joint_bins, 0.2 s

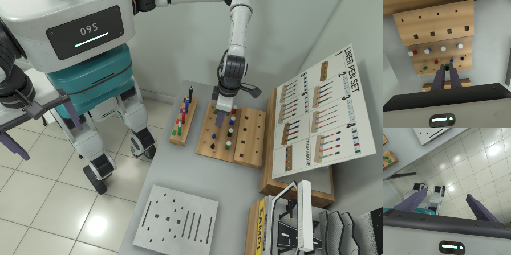R joints -17 133 38 133 -50 73 -122, 297 -224 261, 0 0 -100, 0 -100 0, 128. L joints 101 52 -112 104 -86 76 -95, 458 264 95, 1 0 -100, 58 -82 0, 14. Torso joints 367. Base. Camera 747 -195 817, -38 41 -83, 66 75 7

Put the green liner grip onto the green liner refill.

128 128 128 128 128 128 128 255 137 119 134 141 136 136 149 1 128 128 128 128
